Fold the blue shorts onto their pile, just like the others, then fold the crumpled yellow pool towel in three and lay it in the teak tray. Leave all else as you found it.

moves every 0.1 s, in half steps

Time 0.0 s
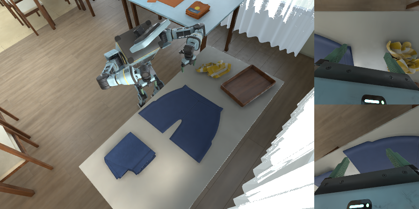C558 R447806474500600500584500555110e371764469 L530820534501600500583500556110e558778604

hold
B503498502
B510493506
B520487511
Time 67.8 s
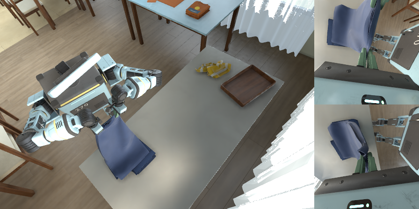C558 R380760369494599514431486571010e311714338 L403758391466593487431485571005e466743450

R476508526 L476510526
R478508523501498504500 L476510526502500501500
R478508523 L478510525503498503500
R479506521 L480508523
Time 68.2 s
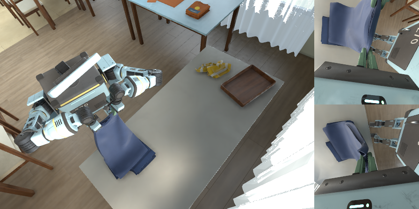C558 R375761374492599514430484570010e309714337 L398760397465593487430484570005e466744452

R484504517501500502500 L484506517
R489504512 L489504514501500502500
R493504506 L494502508
R499500502
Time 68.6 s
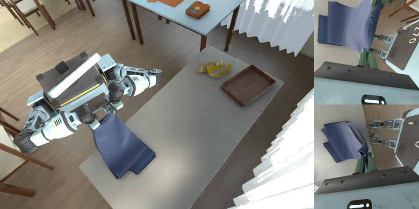C558 R372762377491599515431483570010e308713337 L396761400464593487430482570005e467745453

hold
L500500500
hold
hold
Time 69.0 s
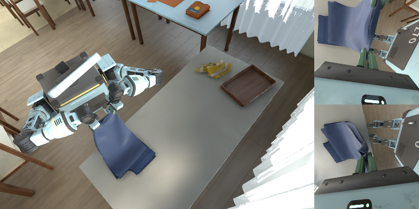C558 R373762377491598515431483570010e308713337 L396761400464593487430483570005e467745453

hold
R500510500 L500510500
R502520499 L501520502
R502530501501498502500 L502530501
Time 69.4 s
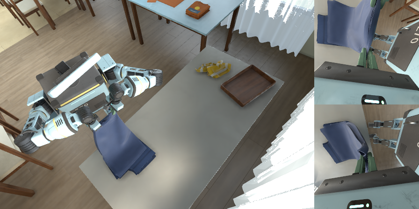C558 R373765377491598515431483570010e308714337 L396763400464593487430483570005e467746453

R503532503 L502536501499498502500
R503536503 L503540503
R504538501498498501500 L503540503
R504538499 L502538501500498500500
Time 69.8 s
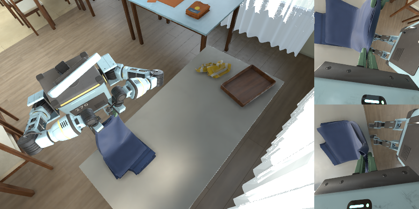C558 R374773377489598514430483569010e310718336 L397773400464592486430482569005e468751457

R504536499 L502536501
R506532498 L504534499499498502500
R509528495501498502500 L507532496
R514524492 L514528492501498502500
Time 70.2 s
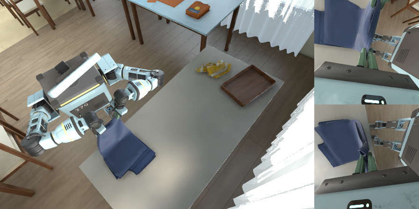C558 R375780377488598514429482568010e312721335 L398780400463592485429482569005e468756460

R517524487 L517526487501498502500
R522524481501500502500 L520524484501498502500
R523524479501498504500 L524524481501498504500
R525524478 L525526478
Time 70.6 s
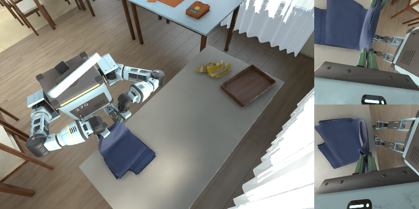C558 R380786373486598515429480568010e316725336 L402785396461591486429480568005e468759462

R527524478 L527526478
R527526478501500502500 L525526478501498502500
R525526478 L523526479
R525528478 L525530478
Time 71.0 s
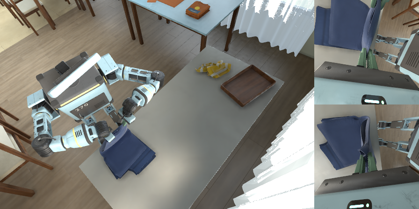C558 R385791368485598515429479567010e320729336 L408791391460591486429479567005e468762463

R525530478 L524530476
R527532478 L524532476e499506498
R527532478498500499500 L526532476
R529532477 L528532475499500498500
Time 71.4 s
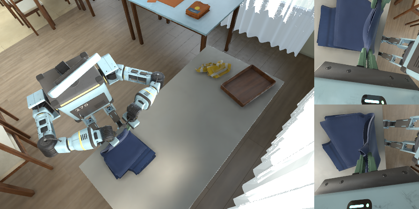C558 R390797363485598514429479568010e324734338 L413797387460591486429479567005e468764462

R528532475 L528532475
R528534475499500498500 L528534475498500499500
R528534475499500496500 L528536475
R528536475 L526536476
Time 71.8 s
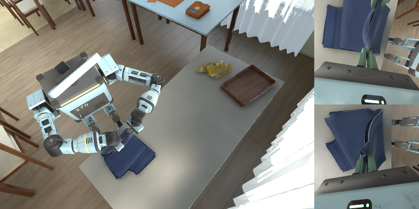C558 R397806357486598514429481568010e329739339 L419806381461591485429480567005e467767461

R528536475498500499500 L526534476499500498500
R526536476498500499500 L526534476497500497500
R525534478497500497500 L524536476
R525536478497500497500 L525538478497498497500
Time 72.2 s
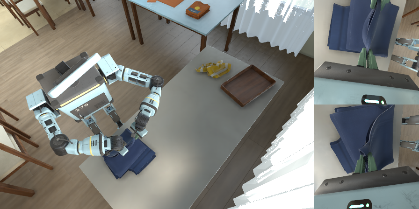C558 R402813352488598512429483568010e333744342 L425813376462591484429483568005e465770459

R524538476496500495500 L524540476497498497500
R524544476496500495500 L524542476496500495500
R526544476494500493500 L524544476494500493500
R527546478494500493500 L526544476492500494500
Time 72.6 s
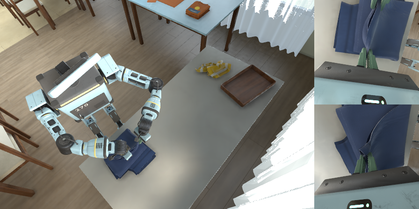C558 R408823347491599509428488568010e337750345 L430823370466592481428488568005e464774457

R527544478491500492500 L525544478494500493500
R523544479491500492500 L523544479493498492500
R523542479493500492500 L522542477491498492500
R522538481493500492500 L520540482494500493500
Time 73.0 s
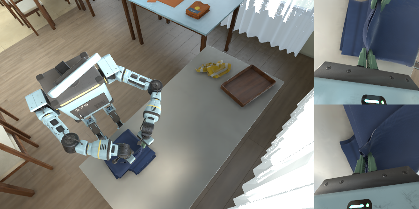C558 R412831343496600504428494569010e341756349 L435831366470593476427494568005e462777455

R518534484494500493500 L518534484494500493500
R515528487494500495500 L514526485494500493500
R512522490496500495500 L511520488494500495500
R507510494 L508512493
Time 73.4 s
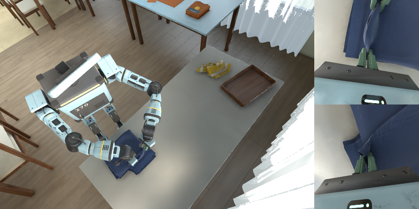C558 R416837339500600500428500569010e343761352 L438837363474593473428500569005e461780454

hold
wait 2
R501506498498500499500 L502504499499500498500
R505510496 L505510496497500497500
R507512494497500497500 L507512494496500495500
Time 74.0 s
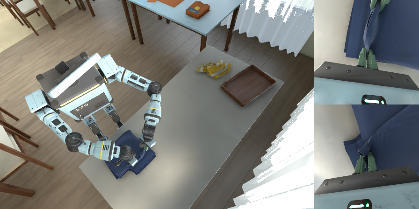C558 R416838339501600499428501569010e343761353 L439838363475593472428501569005e461780454

R507510494497500497510 L508510491496500495510
R508506493494500495504 L510506491496500495508
R510502493494498493518 L508504491494500493521
R510498491493498492500 L508500491492500494500
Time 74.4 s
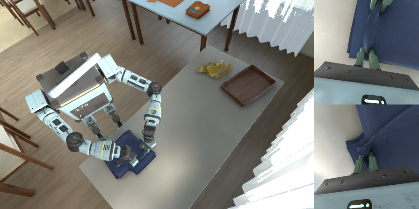C558 R418840338505600496427506569017e343762353 L440840361478593469428506569022e461780454

R511498488493500492538 L510498491492500494532
R513498486493502492500 L513498488493500492500
R514496485493500492521 L514496485493500492516
R514494485494500493500 L514494485494500493500
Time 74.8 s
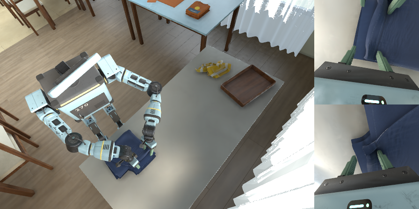C558 R421839335511599491428514568067e342761352 L443839358483592464428514568066e461780454

R511492488494500495500 L511492488494500493500
R507486494 L507484494
R501478498498500499503 L504476499498498499504
R498466499 L501466504
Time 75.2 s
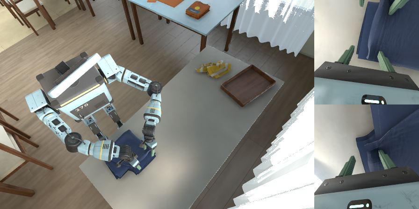C558 R422837333513599488428517568070e342759351 L445836357486591462429517568070e461779454

R494458500 L500460506500500500500
R492454500 L500456506
R492454500 L498454507
R486452502502500501500 L496452514502500501500e511472509
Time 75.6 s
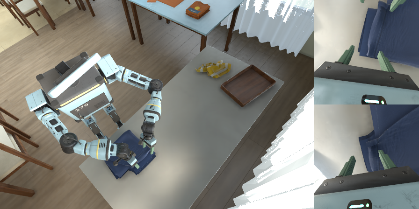C558 R421826333513598488429518568070e339753347 L444826358486591461428518567070e463775456

R479452508503500503500 L493450519503500503500
R474446512504500505500 L486448525506500505500
R468446518506500507500 L482448532506500507500
R466446518506500507500 L478446533506500507500
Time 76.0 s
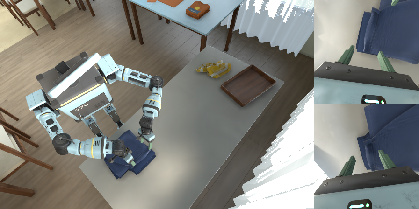C558 R416817335511599490428514568070e334745343 L442817363484592464428514568070e466770459

R465452516506500507500 L478450533506500507500
R471460515506500507500 L481458528506502507500
R476470511506500505500e488472493 L487470520506502505500
R488484508503500503500e493482498 L495484510
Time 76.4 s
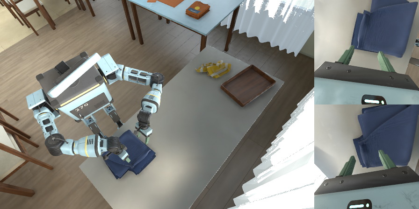C558 R409807339506600494428509569070e330738341 L438807370480592468428508569070e467766462

hold
hold
L500500500
R500500500
